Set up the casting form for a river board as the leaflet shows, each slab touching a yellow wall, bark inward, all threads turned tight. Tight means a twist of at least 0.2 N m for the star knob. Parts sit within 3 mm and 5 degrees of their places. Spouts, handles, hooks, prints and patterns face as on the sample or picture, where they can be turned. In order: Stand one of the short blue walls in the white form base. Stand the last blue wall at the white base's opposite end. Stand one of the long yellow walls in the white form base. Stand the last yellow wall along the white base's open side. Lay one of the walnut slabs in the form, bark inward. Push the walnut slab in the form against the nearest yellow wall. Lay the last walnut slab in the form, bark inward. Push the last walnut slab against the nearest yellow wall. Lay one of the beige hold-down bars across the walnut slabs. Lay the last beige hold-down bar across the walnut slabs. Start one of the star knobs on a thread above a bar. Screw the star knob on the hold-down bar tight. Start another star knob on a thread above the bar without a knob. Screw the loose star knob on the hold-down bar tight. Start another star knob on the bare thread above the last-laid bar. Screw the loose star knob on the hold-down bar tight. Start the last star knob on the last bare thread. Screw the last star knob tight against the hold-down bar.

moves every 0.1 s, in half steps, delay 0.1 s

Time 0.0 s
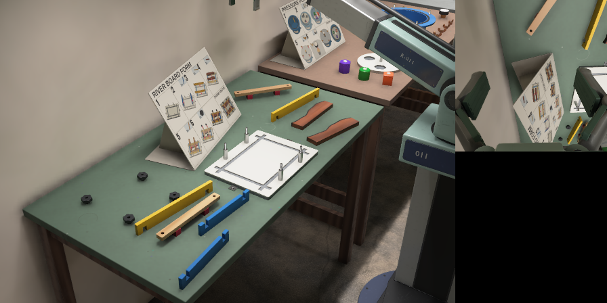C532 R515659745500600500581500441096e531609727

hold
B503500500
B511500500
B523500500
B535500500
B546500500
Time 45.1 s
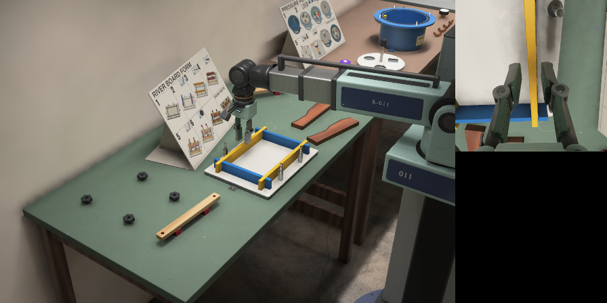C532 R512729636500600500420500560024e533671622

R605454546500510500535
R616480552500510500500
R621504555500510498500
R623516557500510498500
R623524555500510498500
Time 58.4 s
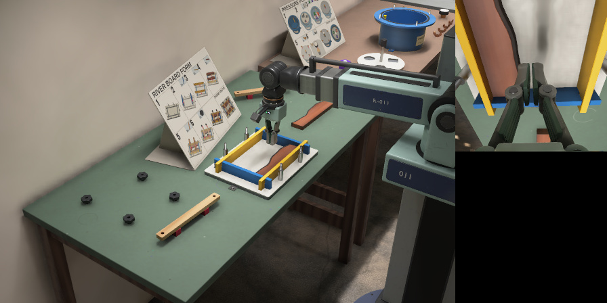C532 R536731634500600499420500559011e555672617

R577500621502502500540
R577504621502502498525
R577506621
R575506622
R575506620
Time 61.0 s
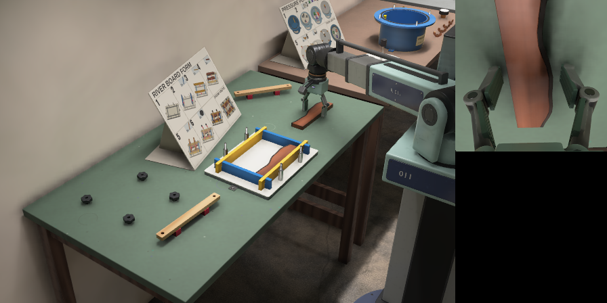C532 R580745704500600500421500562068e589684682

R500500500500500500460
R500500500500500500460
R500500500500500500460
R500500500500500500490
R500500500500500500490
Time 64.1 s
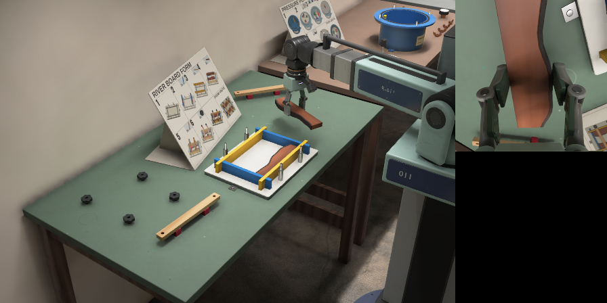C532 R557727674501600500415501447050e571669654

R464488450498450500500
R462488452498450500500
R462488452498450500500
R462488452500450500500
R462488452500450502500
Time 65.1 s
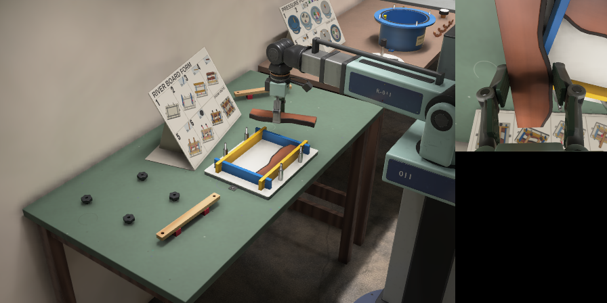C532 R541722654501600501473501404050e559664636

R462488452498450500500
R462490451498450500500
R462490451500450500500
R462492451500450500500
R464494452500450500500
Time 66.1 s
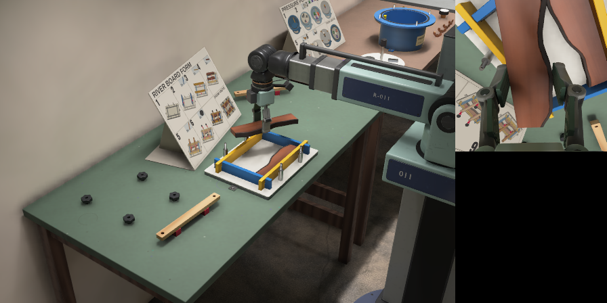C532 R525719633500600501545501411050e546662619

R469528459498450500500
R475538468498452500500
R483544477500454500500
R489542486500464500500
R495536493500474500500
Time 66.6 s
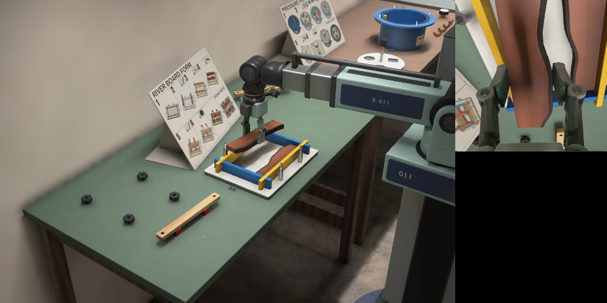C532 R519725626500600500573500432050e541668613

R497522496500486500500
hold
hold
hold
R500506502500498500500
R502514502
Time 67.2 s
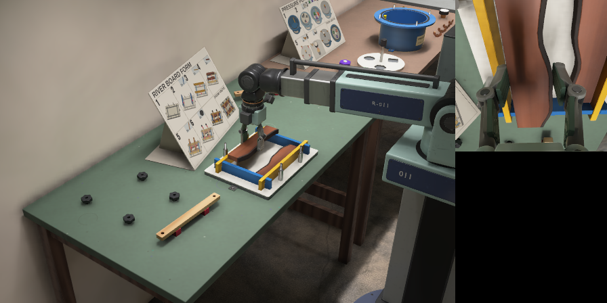C532 R519730625500600501581500441050e540672612

R502518502
R500518502
R500516500
R500516500
R500522500
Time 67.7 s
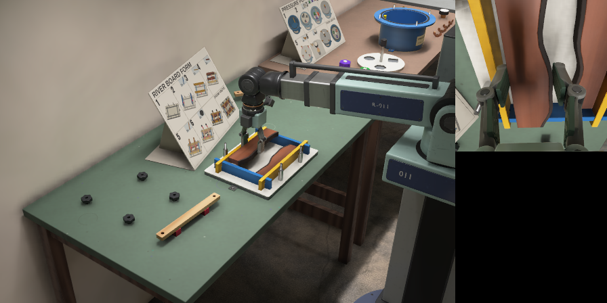C532 R519733625500600501581500442050e540674612

R500528500
R500528500
R500526500
R500524500
R500522500
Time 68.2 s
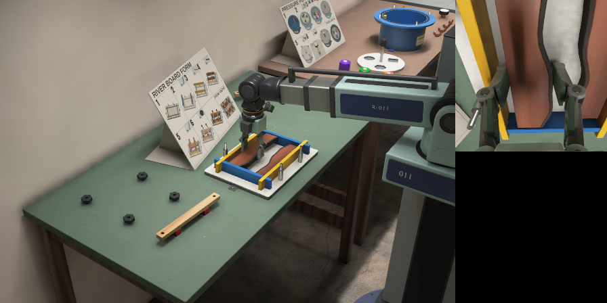C532 R519739625500600501581500442050e540679612

R500514500
hold
hold
R500502500500500500510
R500502500500500500506
hold
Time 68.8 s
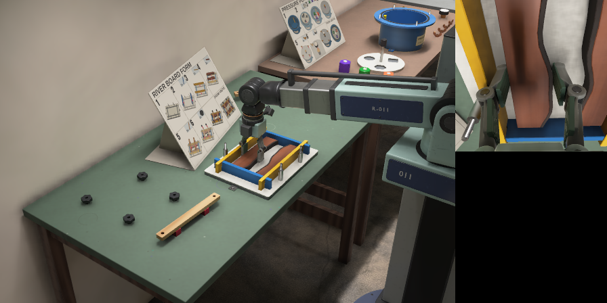C532 R519742625500600501581500442050e540681612

hold
hold
hold
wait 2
R500490500
R500478500
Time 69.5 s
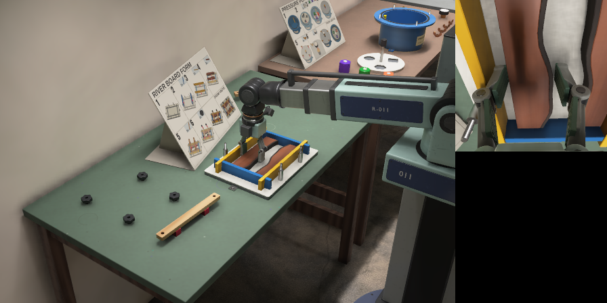C532 R519742625500600501581500442056e540681612

R500470500
R504468499500500500460
R519476494500500500460
R538486486500500500460
R553496481500500500460
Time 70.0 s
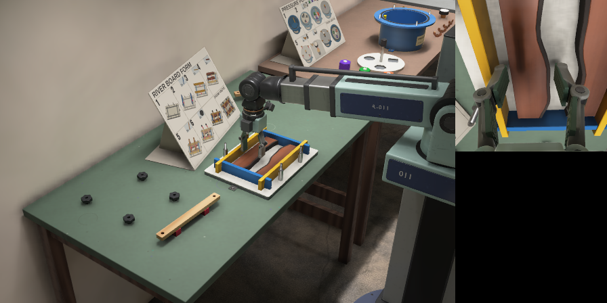C532 R519737625500600501581500442048e541677612

R555502481500500500474
R540504486
hold
R507502496
hold
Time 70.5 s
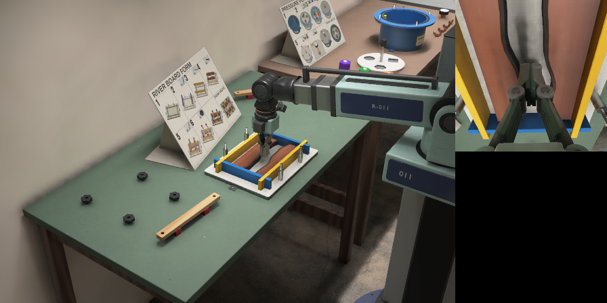C532 R529736622500600501581500442000e550677609

hold
hold
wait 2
R500510500
R500518500
R500524502
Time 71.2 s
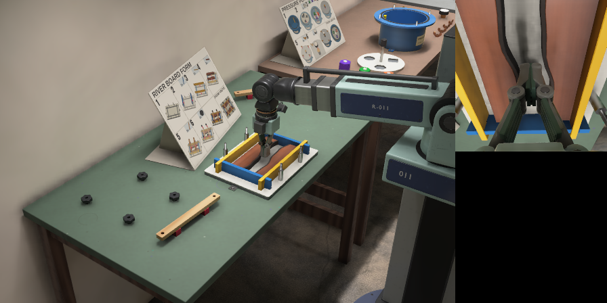C532 R529737621500600501581500442000e550677609

R500524502500500500510
R497516505500500500508
R493508505500500500515
R491502508
R491500508500500500515
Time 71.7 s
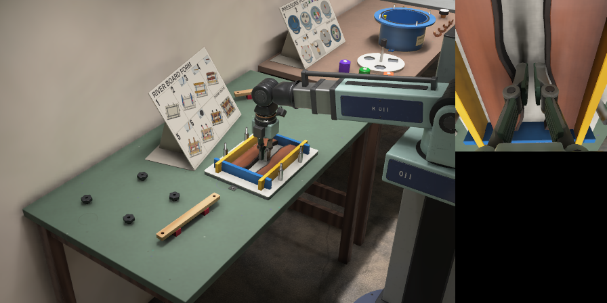C532 R528741622500600501581500442008e550680609

R493500505
R496500503500502500505
hold
hold
hold
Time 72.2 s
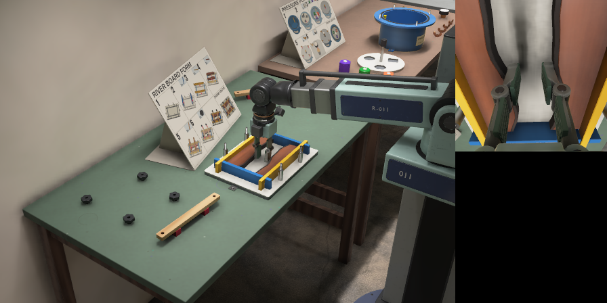C532 R527741623500600501581500441026e548680610

R500500500500500500493
hold
hold
hold
R498488498
R497466496
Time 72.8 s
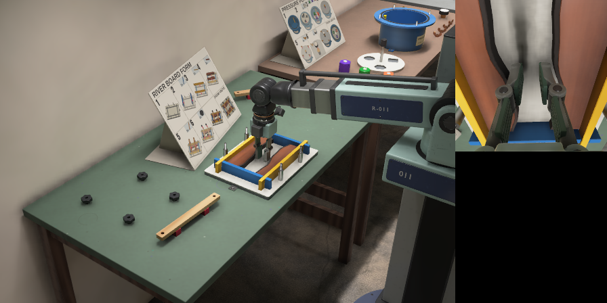C532 R527741623500600501581500441019e548680610

R484450479
R464444450
R442454422500502500527
R428466404
R422480395498504500500
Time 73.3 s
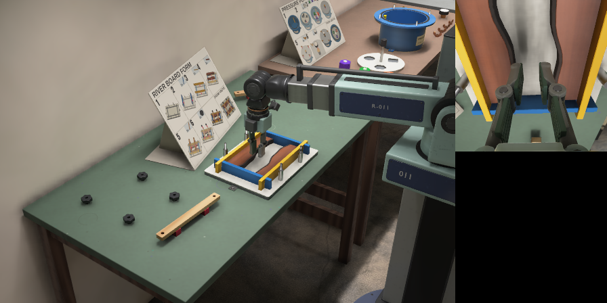C532 R521731614500600501581500441022e544673605

R420488394
R417494392498504500500
R417498392
R417498390
R419498390500502500500
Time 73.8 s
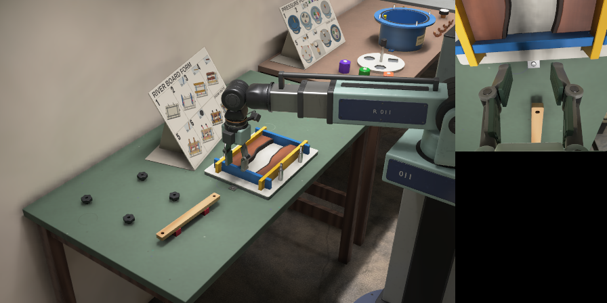C532 R504729592500600500579500439046e529671587

R419498392500504500500
R419498392
R419500392498504502500
R419500392
R420504396
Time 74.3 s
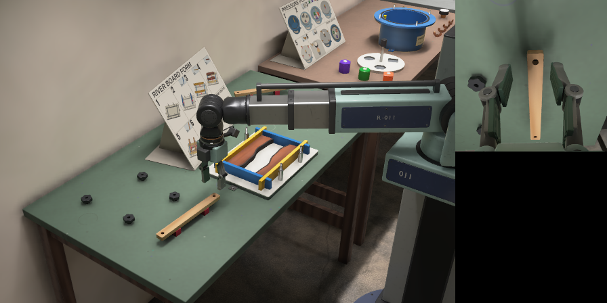C532 R487729569500600501578500437046e513671568

R423506399498502500500
R434512413
R452518434500502500500
R469518459
R486512480
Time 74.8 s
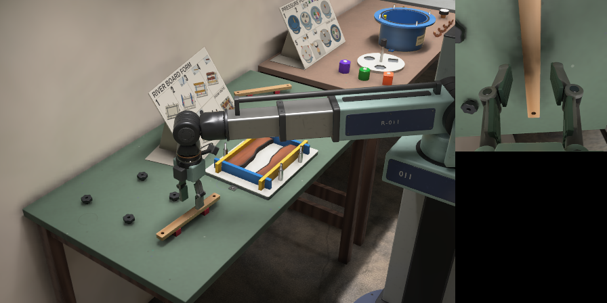C532 R473731551500600501577500436046e499672552

R495506493
R500502498
hold
hold
R500522500
R500544500
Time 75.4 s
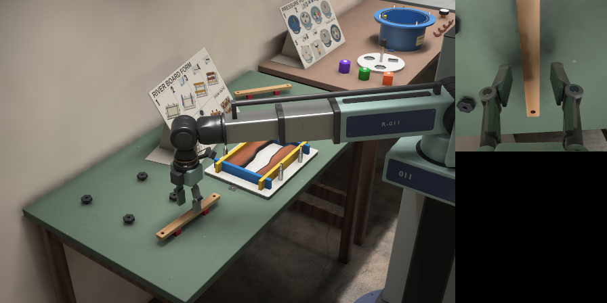C532 R472732549500600501577501436046e497674550

R500558500
R500554500
R500536500
hold
hold
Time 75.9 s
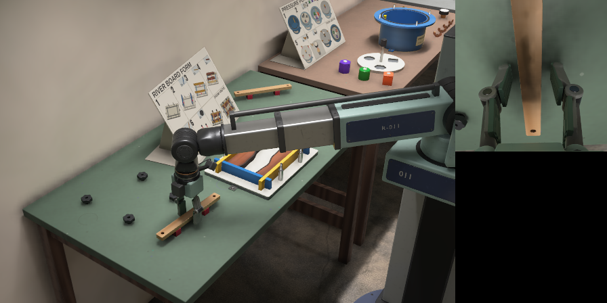C532 R472742549500600501577500436046e497682550

R500502500500500500460
R500502500500500500460
R500500500500500500460
hold
R500500500500500500467
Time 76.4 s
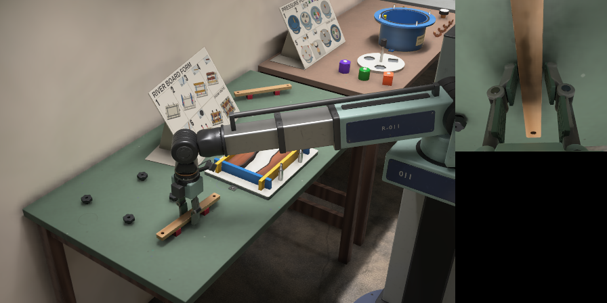C532 R472742549500600501577501436023e497682550

hold
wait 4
R503478505500506500500
R511456514500514500500
R528438537500526500500
R547436560500536500500
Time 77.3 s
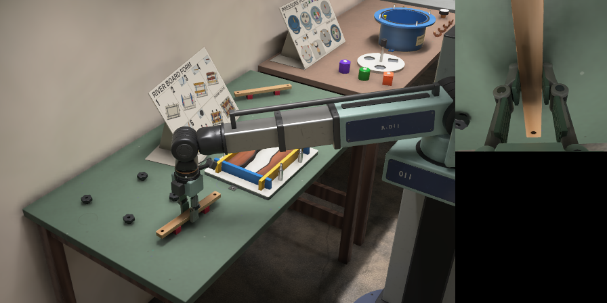C532 R472740550500600501575500434022e497680550

R561446582500544500500
R570458594500548500500
R575468599500550500500
R577474601500550500500
R578478603500548500500
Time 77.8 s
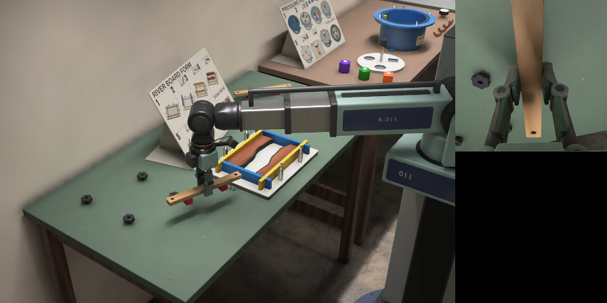C532 R484729566500600500552500415022e509671564

R578480603502548498500
R578480603502548498500
R578480603502550498500
R578480603500550500500
R578482603500550500500
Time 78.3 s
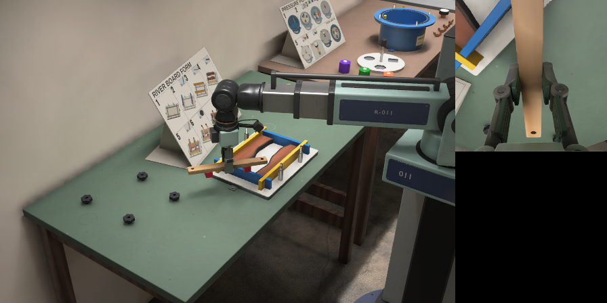C532 R500725587500600500519500402022e524667582

R578482603500548500500
R578482603502548500500
R578482603502548500500
R578482603502548500500
R578486603500548498500
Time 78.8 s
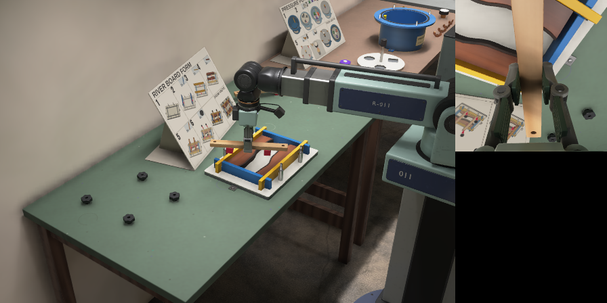C532 R516721609500600500484500401022e539664599

R576494603500548498500
R572506598502548498500
R567518589502544500500
R549532564502536500500
R531538541500524500500
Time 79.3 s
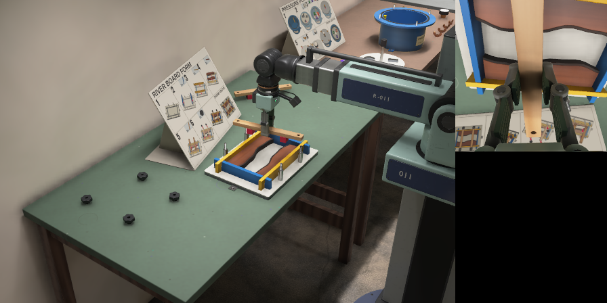C532 R532720630500600500451500413022e552663616

R514530518500514500500
hold
hold
hold
hold
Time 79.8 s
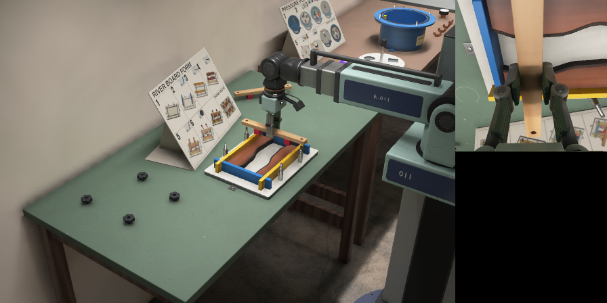C532 R536726635500600500441500419022e556668620

R500508500
R500514500
R500518500
R498518500
R500516500
R500518500
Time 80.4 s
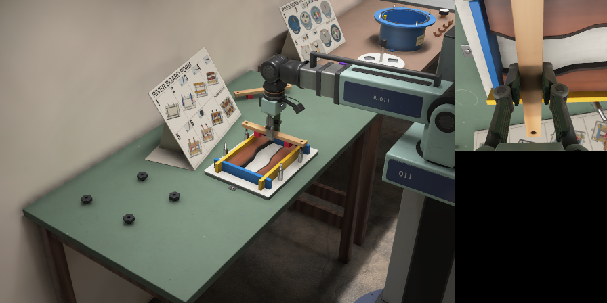C532 R536728635500600500441500419022e556670620

R500522500
R500528500
R500526500
R500520500
R500514500
